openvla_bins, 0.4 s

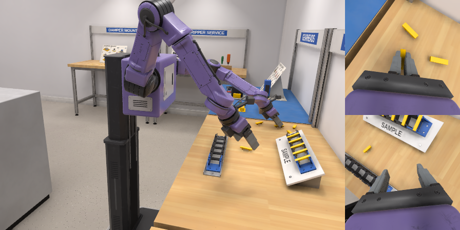R 265 92 980, 56 65 51, 45 28 -85, 75. L 623 51 1595, 63 72 28, 8 30 -95, 14. Base. Camera 537, 2 -95 -30

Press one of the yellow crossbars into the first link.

128 128 128 128 128 128 203 106 88 100 128 132 129 0 128 128 128
